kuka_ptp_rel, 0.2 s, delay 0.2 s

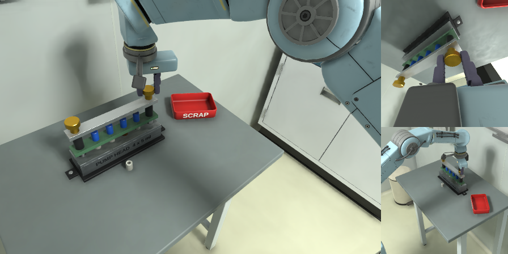R joints -3 57 5 56 -27 80 8, 731 65 151, 0 0 -100, -38 -93 0, 28. Torso joints 530. Camera 297 335 527, 50 -52 -69, -65 -75 8

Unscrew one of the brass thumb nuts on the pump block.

PTP_REL {A1 2.00, A2 -0.39, A3 4.22, A4 1.71, A5 -3.93, A6 -0.13, A7 -21.44}
GRIP(18.7)
